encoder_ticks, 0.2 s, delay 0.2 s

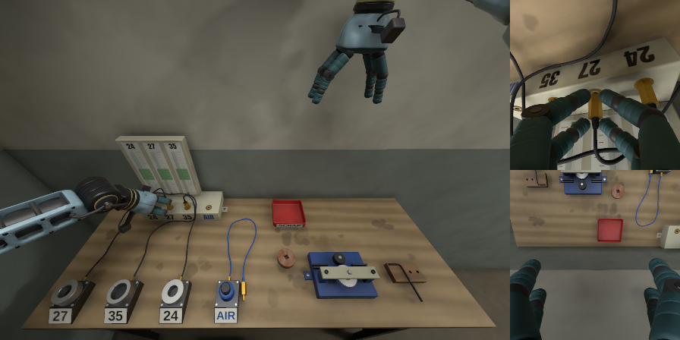R joints 139 13 -132 42 -40 110 109, 532 -203 457, 0 0 -100, 0 100 0, 112, tips 19 -66 131, 19 66 131, -19 66 131, -19 -66 131. L joints 87 81 -102 114 -108 46 110, 515 321 89, 51 -18 -84, 34 94 1, 8, tips 18 12 131, 19 -12 131, -19 -13 131, -19 13 131. Torso joints 721. Base. Camera 138 0 579, 75 -1 -66, -1 -100 0
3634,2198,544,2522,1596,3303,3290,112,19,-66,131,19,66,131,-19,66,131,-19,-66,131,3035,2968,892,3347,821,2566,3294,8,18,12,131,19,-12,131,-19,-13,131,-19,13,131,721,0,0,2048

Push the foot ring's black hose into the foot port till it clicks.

3634,2198,544,2521,1596,3303,3290,112,19,-66,131,19,66,131,-19,66,131,-19,-66,131,3034,2968,892,3347,821,2566,3294,0,18,5,131,19,-5,131,-19,-11,131,-19,11,131,721,0,0,2048
